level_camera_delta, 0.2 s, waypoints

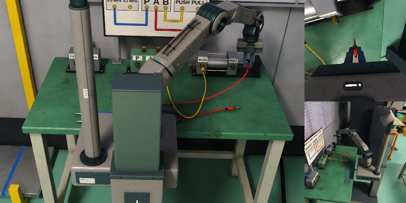R 456 877 1534, 5 100 -5, 99 -6 -15, 14. Base. Camera 1008, 1 58 81, 100 -2 0

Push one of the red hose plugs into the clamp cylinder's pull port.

R511504515501489499486 B500500500
